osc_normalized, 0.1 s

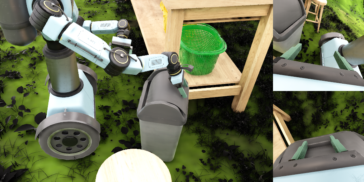R 634 -241 470, 45 -16 -88, -33 -94 0, 75. L 318 59 500, -24 -80 -55, -97 16 19, 110. Camera 222 -1238 1360, 12 75 -65, 99 -15 1

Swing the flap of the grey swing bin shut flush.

[-0.005, 0.001, -0.025, 0.005, 0.010, 0.000, -0.15, 0.000, 0.000, 0.000, 0.000, 0.000, 0.000, -1.00]
